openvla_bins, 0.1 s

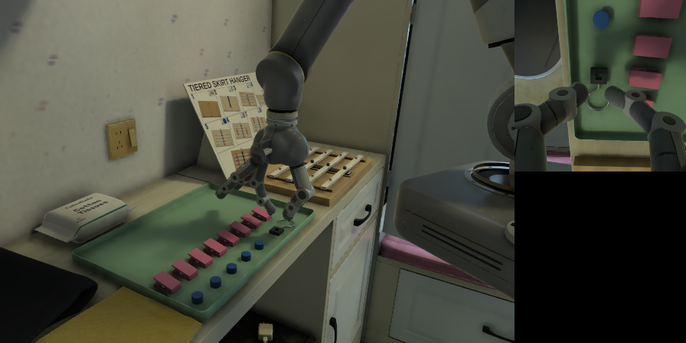R 42 74 835, -2 94 34, -85 -20 48, 18, tips 0 -26 176, 30 123 158, 0 15 176, -30 124 158. Base. Camera 418, 2 -94 -34

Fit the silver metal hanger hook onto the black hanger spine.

128 130 129 128 128 128 24 128 128 128 128 128 128 128 127 128 128 128 128 128 128 128
